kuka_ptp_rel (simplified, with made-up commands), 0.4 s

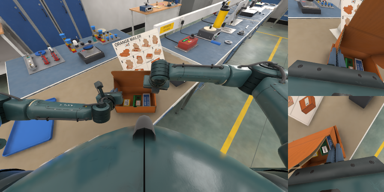R joints 78 27 -90 111 52 -87 92, 468 -54 960, 44 0 -90, -10 -99 -4, 3. L joints 63 48 -102 129 -10 -83 104, 468 160 947, 90 2 -43, 5 -100 6, 3. Torso joints 441. Base. Head 0 52. Camera 104 0 1361, 62 0 -79, 0 -100 0

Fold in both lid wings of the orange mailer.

R: PTP_REL {A1 -3.91, A2 -0.01, A3 -9.33, A4 7.64, A5 -22.59, A6 -1.78, A7 11.29}
R: GRIP(4.9)
L: PTP_REL {A1 -7.94, A2 -2.91, A3 -7.11, A4 -7.37, A5 -25.92, A6 -4.38, A7 9.87}
L: GRIP(4.6)
